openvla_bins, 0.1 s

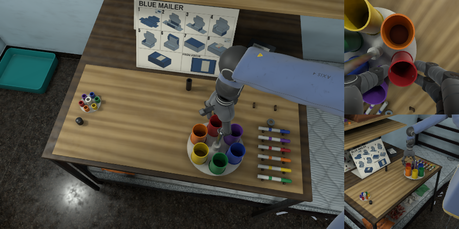R 168 28 986, 1 44 90, -34 -84 42, 45, tips 0 -34 176, 15 34 178, -15 34 178. Base. Camera 1797, -1 -44 -90

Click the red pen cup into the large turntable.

128 128 128 128 128 128 79 128 113 132 128 140 130 128 141 130 128 128 128
